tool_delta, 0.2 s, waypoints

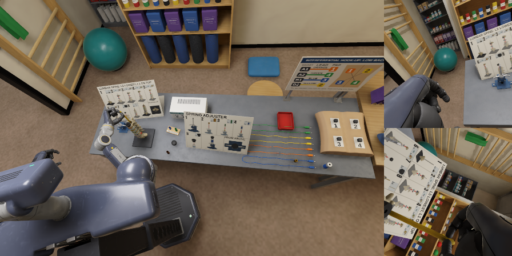R -535 919 531, 56 34 75, -80 1 60, 0, tips 19 36 106, 19 54 107, 7 45 63, -10 43 56, -22 42 51. L -901 962 280, 20 95 24, 30 17 -94, 30, tips 15 -16 124, 15 -78 125, 7 -43 74, -10 -40 66, -21 -39 59. Base. Camera 1305, -12 91 40, 99 14 0

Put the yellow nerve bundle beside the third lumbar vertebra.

R548500517500501500501t501506497i501494497m500500500r500500500l501499501 L500500500500500500501t500500500m500500500r500500500l501500499 B500501501
